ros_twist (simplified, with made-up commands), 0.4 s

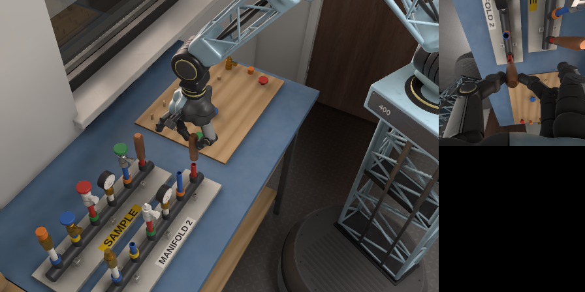R 579 -337 231, 0 -4 -100, 26 -96 4, 21, tips 0 -23 175, 30 99 175, 0 21 177, -30 103 174. Base. Camera 1024 362 1154, -40 -52 -75, -81 59 2

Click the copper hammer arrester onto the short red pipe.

twist: {linear: {x: 0.012, y: 0.011, z: -0.020}, angular: {x: 0.00, y: 0.00, z: 0.00}}
gripper: {position: 0.006}
thumb: {thumb_x: 0.000, thumb_y: 0.000, thumb_z: 0.000}
index: {index_x: 0.000, index_y: 0.000, index_z: 0.000}
middle: {middle_x: 0.000, middle_y: 0.000, middle_z: 0.000}
ring: {ring_x: 0.000, ring_y: 0.000, ring_z: 0.000}
cmd_vel: {linear: {x: 0.000, y: 0.000}, angular: {z: 0.000}}
